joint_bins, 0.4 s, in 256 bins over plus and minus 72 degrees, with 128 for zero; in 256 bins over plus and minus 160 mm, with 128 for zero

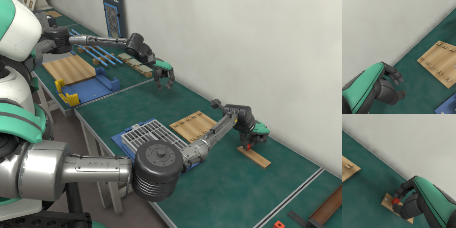R joints 86 22 -82 52 65 -47 22, 733 -120 38, 4 1 -100, 97 25 4, 11, tips 15 32 124, 24 58 126, 7 58 126, -10 40 63, -21 39 56. L joints 88 62 -79 109 56 -71 57, 568 240 123, 0 -1 -100, -100 -9 0, 18, tips 15 -30 125, 24 -64 125, 6 -63 126, -10 -40 66, -21 -39 59. Torso joints 214. Base. Camera 215 -658 670, 32 75 -58, 92 -40 -2

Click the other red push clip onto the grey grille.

131 138 129 159 121 115 143 0 128 130 127 128 128 128 127 127 127 128 128 126 128 128 127 128 128 128 128 128 128 128 48 128 128 128 128 128 128 128 128 128 128 128 128 128 128 128 128 128 128 128
